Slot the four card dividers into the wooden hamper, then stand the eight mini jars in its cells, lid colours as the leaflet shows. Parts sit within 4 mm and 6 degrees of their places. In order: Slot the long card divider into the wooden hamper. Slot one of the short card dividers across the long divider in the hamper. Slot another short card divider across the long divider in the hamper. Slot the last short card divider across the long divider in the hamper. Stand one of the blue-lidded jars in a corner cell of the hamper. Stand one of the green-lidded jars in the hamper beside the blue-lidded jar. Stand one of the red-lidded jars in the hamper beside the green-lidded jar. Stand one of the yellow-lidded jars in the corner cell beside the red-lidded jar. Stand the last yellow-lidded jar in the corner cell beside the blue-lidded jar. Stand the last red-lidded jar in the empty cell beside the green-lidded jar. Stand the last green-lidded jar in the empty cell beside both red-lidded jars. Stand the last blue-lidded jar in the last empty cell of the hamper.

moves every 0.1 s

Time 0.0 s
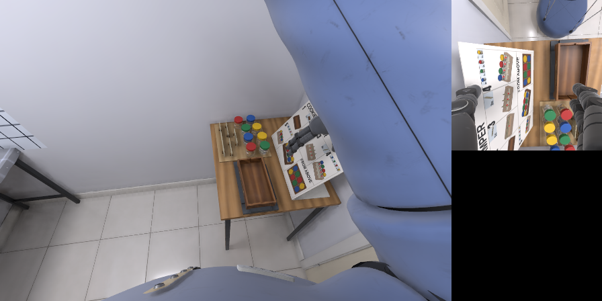C551 R587646372500600500400500498152t500408677i515590678m485590678e505487355

R499499499
Re508495501
Re517485499
R499498498e523479498
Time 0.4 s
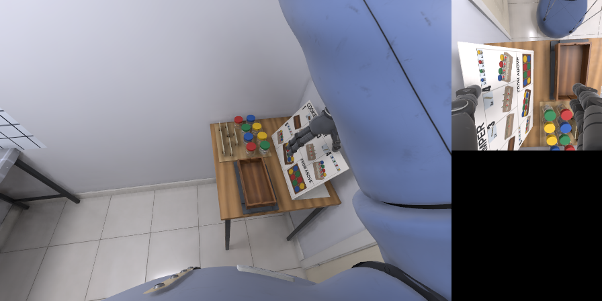C551 R587646372500600500400500498152t500408677i515590678m485590678e508484354

Re526478498
Re525480498
hold
Re506497500
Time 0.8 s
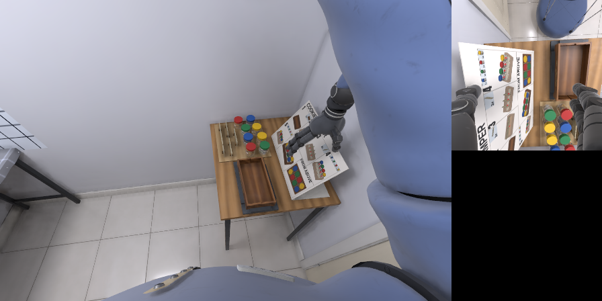C551 R587646372500600500400500498152t500408677i515590678m485590678e516476353

hold
hold
hold
hold
B500502500
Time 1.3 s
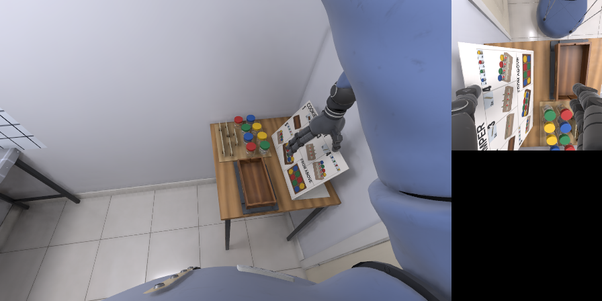C551 R587646372500600500400500498152t500408677i515590678m485590678e517475353

B501509500
B502518500
B503528500
B504538500
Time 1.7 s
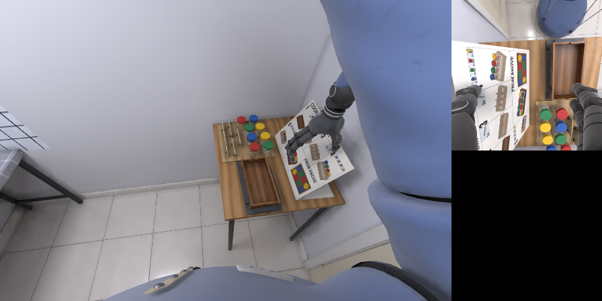C551 R585646372500600500400500498152t500408677i515590678m485590678e514475352

B505547499
B506553499
B507559500
B507563500
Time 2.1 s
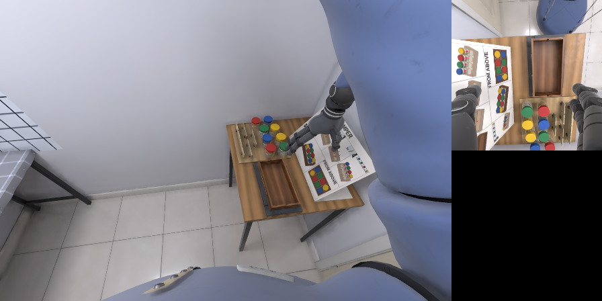C551 R586646372500600500400500498152t500408677i515590678m485590678e516475353

B507565499
B507566500
B507565500
B507561500
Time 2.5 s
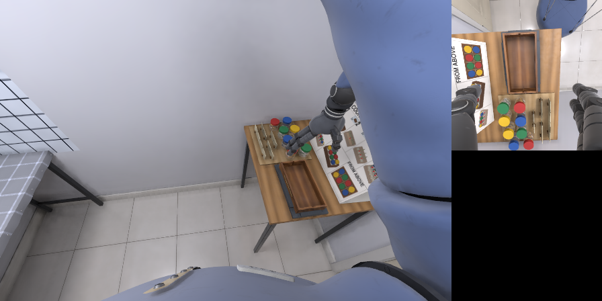C551 R587646372500600500400500498152t500408677i515590678m485590678e517475353

B506557500
B505550500
B505542500
B504533499
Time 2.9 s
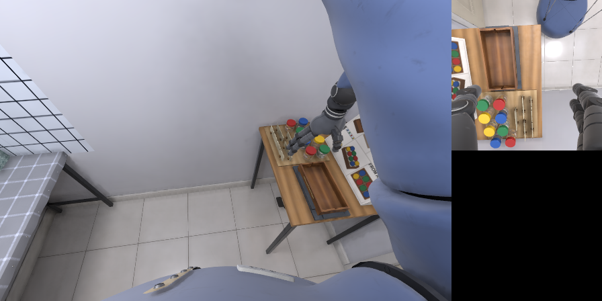C551 R588646372500600500400500498152t500408677i515590678m485590678e519475353

B503524499
B501514500
hold
hold
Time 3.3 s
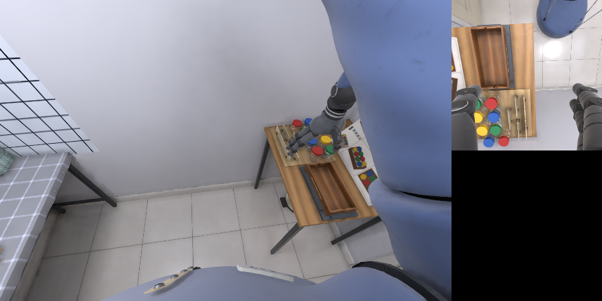C551 R588646372500600500400500498152t500408677i515590678m485590678e519475353

hold
hold
hold
hold
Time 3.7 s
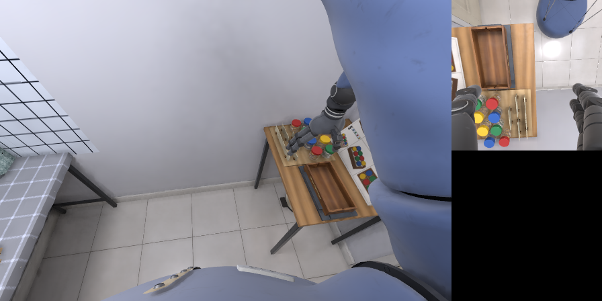C551 R587646372500600500400500498152t500408677i515590678m485590678e517475353

R498498499
hold
hold
R499506508t500506500i500494500m500494500
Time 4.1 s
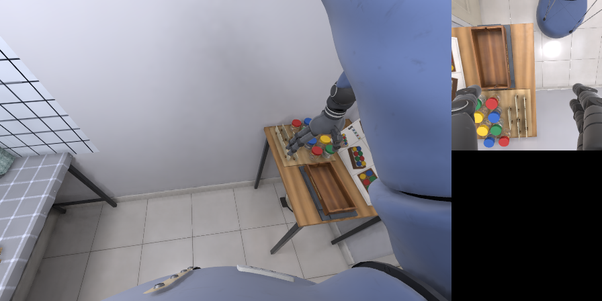C551 R587646372500600500400500498152t500408677i515590678m485590678e517475353

R497514519500499500500t500512500i500488500m500488500
R497521527t500511500i500489500m500489500
R497524533500498500500t500510499i500490499m500490499
R497527536t500507499i500489499m500489499e510527518
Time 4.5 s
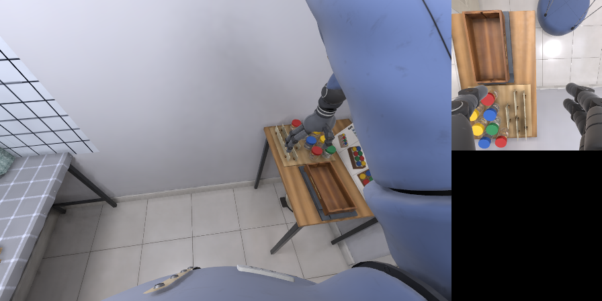C551 R586655384500600499400500496134t500421677i515577678m485577678e519484359

R497528536501498500500t500506500i500489500m500489500e512528518
R497528536501497500500t500506500i500488500m500488500e511530518
R497528537t500507500i500487500m500487500e511531517
R496529538502498499500t500508500i500488500m500488500
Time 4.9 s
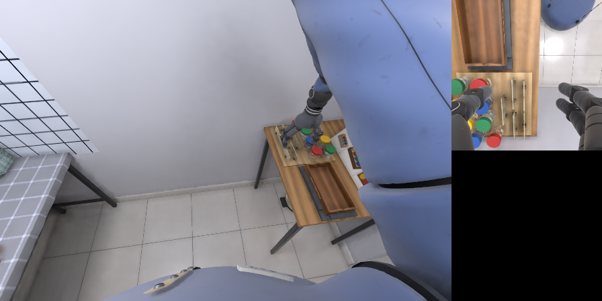C551 R585669401500600499400500493111t500429677i515563678m485563678e523496366

R496529538502497499500t500508500i500488500m500488500
R497528538t500508500i500488500m500488500e503542515
R497528538501498500500t500509500i500488500m500488500e496549514
R496528537501497500500t500509500i500488500m500488500e495554513
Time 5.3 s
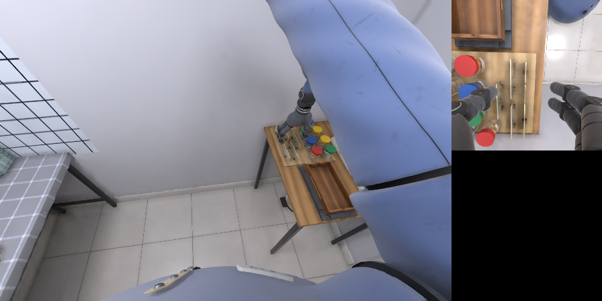C551 R584682418500600499401500489087t500439677i515548678m485548678e524514372

R496527535t500510500i500488500m500488500e502547511
R497523530501499500500t500510500i500488500m500488500e508539509
R499518524502499500500t500511500i500488500m500488500e505538507
R499509512t500512500i500488500m500488500e501527504
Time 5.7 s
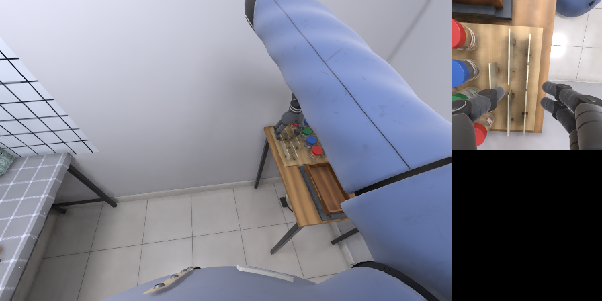C551 R583694432500600499401500487061t500451677i515534678m485534678e524531375

R498501503t500512500i500488500m500488500
Rt500512500i500488500m500488500
Rt500512500i500490500m500490500
Rt500512500i500495500m500495500
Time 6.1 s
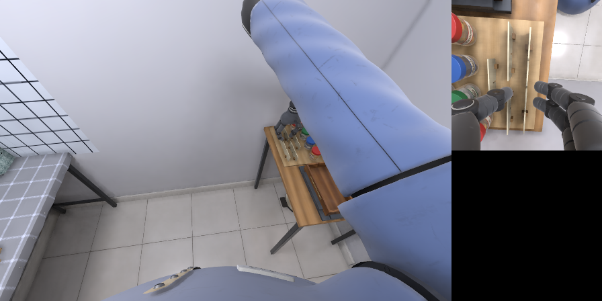C551 R583694433500600500401500487033t500466677i515521678m485521678e523533375

Rt500512500i500496500m500496500
R499498499t500512500i500498500m500498500
R499497498t500505498i500494498m500494498
Rt500503500i500499500m500499500
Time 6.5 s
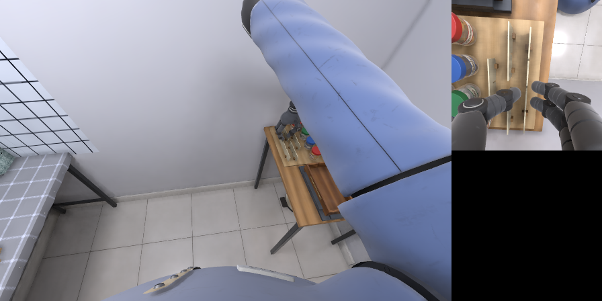C551 R583694433500600500401500487015t500479676i515516678m485516678e522533375

Rt500504499i500497499m500497499
Rt500511497i500494498m500494498
Rt500501500i500501500m500501500
R499503500t500498501i500503501m500503501
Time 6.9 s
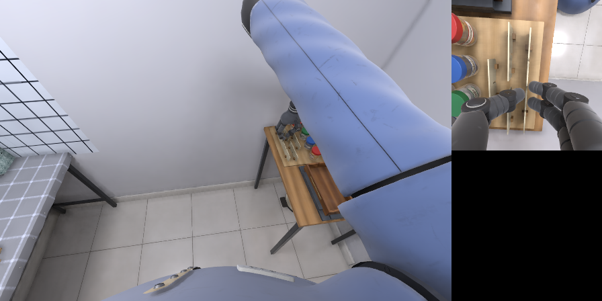C551 R583694433500600500401500487005t500485675i515512676m485512676e523533375

R499512501
R499519501i500503501m500503501
R499520501
R499517500500500500500
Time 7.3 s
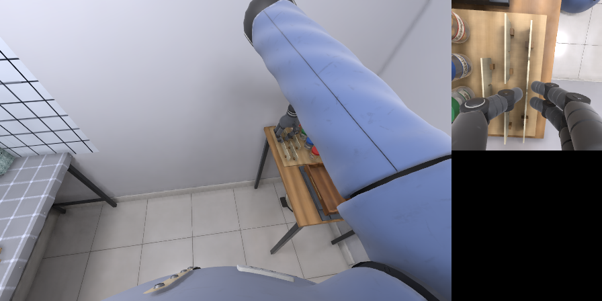C551 R583702434500600500401500487013t500481676i515517678m485517678e525539376

R498513499
R498507499
R499501499
hold
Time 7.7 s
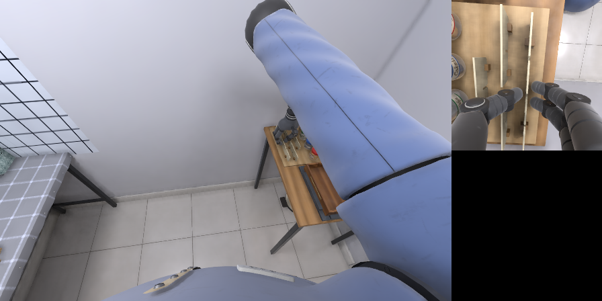C551 R583706434500600500401500487013t500481676i515517678m485517678e525542376

hold
hold
Rt500504500i500495500m500495500
hold
Rt500504500i500495500m500495500
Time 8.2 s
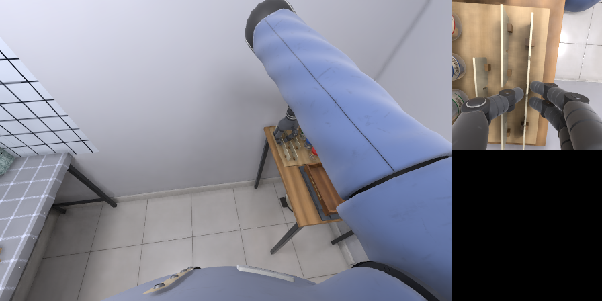C551 R583706434500600500401500487008t500484676i515514678m485514678e525542376

Rt500504500i500495500m500495500
Rt500504500i500495500m500495500
Rt500504500i500495500m500495500
R500493497t500503499i500497499m500497499
